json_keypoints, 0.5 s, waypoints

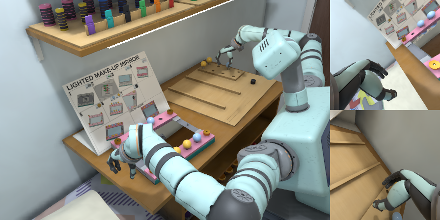R 602 -465 105, 0 1 -100, 99 14 0, 44, tips 13 11 105, 18 67 105, 3 68 106. L 467 426 137, 0 0 -100, -100 -8 0, 42, tips 12 -12 104, 18 -66 105, 3 -67 105. Base. Camera -12 802 754, 53 -64 -56, -79 -61 -5
{"right": {"points": [602.0, -466.2, 225.5, 570.4, -469.4, 105.4, 633.6, -460.3, 105.5], "thumb": [12.7, 11.0, 104.6], "index": [17.8, 67.5, 105.4], "middle": [3.4, 67.5, 105.6]}, "left": {"points": [467.8, 426.1, 256.8, 436.3, 423.0, 136.9, 498.3, 428.0, 136.6], "thumb": [12.4, -11.9, 104.5], "index": [17.7, -66.4, 105.3], "middle": [3.2, -67.2, 104.9]}, "base": [0.0, 0.0, 0.000]}

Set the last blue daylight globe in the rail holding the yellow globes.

{"right": {"points": [629.8, -580.7, 214.7, 597.9, -583.8, 94.7, 661.3, -578.0, 94.7], "thumb": [12.8, 11.1, 104.5], "index": [17.8, 67.4, 105.4], "middle": [3.4, 67.6, 105.6]}, "left": {"points": [467.9, 425.9, 256.9, 436.6, 422.8, 137.1, 498.0, 427.8, 136.7], "thumb": [12.2, -12.8, 104.6], "index": [17.6, -66.4, 105.3], "middle": [3.2, -67.2, 105.0]}, "base": [-0.1, -0.1, 0.000]}
